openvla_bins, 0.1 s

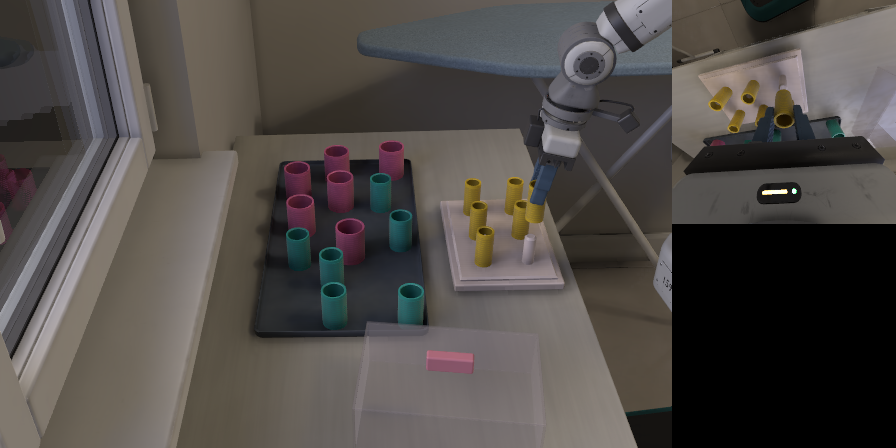R 305 -51 1214, -14 79 59, -15 57 -81, 26. Camera 821, -4 -82 -57

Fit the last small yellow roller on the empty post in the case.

128 132 131 128 128 128 50
